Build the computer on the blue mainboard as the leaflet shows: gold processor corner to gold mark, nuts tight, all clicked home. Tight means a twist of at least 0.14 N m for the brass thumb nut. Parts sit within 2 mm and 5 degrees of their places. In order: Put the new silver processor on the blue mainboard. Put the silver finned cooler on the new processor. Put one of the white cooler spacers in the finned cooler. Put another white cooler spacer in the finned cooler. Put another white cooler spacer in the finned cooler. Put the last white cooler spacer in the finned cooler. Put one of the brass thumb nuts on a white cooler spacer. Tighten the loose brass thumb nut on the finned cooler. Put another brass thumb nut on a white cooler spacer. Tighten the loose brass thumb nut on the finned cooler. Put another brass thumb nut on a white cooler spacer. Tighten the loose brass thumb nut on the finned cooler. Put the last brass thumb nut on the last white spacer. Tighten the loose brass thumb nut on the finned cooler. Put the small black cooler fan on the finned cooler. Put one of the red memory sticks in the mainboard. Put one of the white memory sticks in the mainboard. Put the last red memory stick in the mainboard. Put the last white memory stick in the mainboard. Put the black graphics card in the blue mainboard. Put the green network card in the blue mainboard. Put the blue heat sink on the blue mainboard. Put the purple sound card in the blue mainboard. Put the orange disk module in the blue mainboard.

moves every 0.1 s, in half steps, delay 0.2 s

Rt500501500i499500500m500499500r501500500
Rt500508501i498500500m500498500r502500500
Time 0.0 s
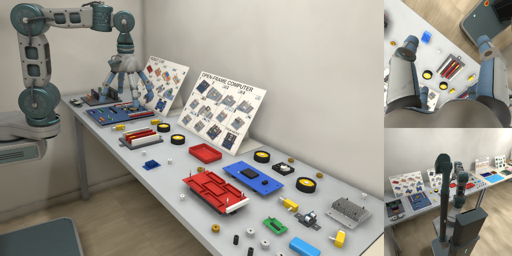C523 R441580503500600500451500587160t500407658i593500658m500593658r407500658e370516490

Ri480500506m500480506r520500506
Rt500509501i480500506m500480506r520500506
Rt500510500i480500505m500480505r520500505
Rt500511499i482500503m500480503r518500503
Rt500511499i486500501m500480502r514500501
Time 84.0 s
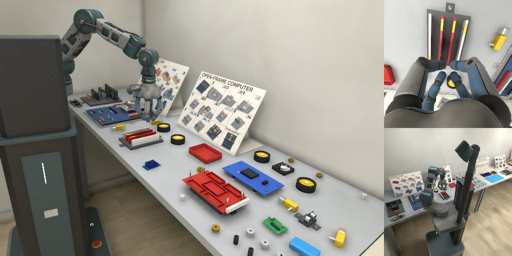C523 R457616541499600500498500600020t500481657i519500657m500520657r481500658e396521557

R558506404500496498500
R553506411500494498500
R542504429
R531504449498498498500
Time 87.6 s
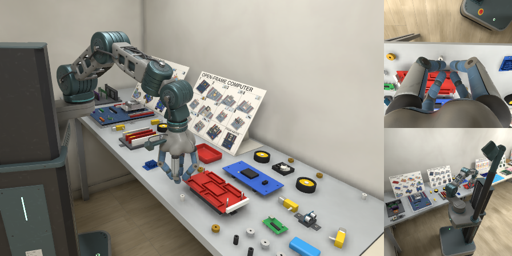C523 R494623436508600506512493599020t500481657i519500657m500519657r481500658e435534473

R504508489505500493500
R503504495
hold
hold
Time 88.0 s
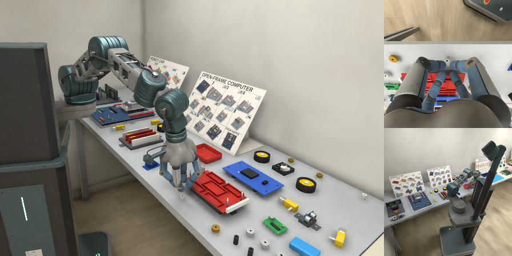C523 R496625433514598511513488598020t500481657i519500657m500519657r481500658e435536469

hold
R498490500
R498480500
R500480500
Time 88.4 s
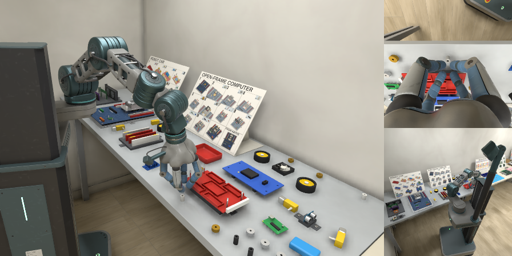C523 R496625433514598511513487598020t500481657i519500657m500519657r481500658e435536469

R500486500
R502490500
hold
hold
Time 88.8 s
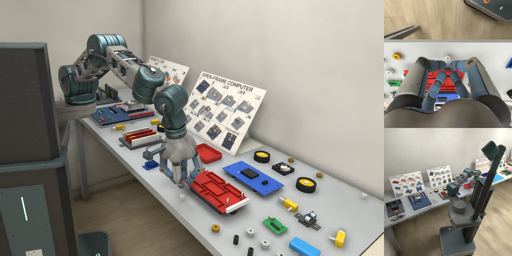C523 R496622433514598511513487598020t500481657i519500657m500519657r481500658e434534469

hold
R500510500
R500520500
R500538500500502500500
R500552500
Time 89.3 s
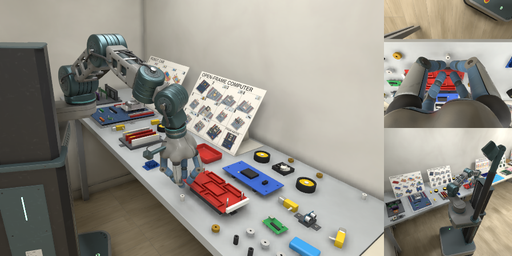C523 R496622433514598511513487598020t500481657i519500657m500519657r481500658e434534469

R500556500
R500548500
R500530502
R500516502
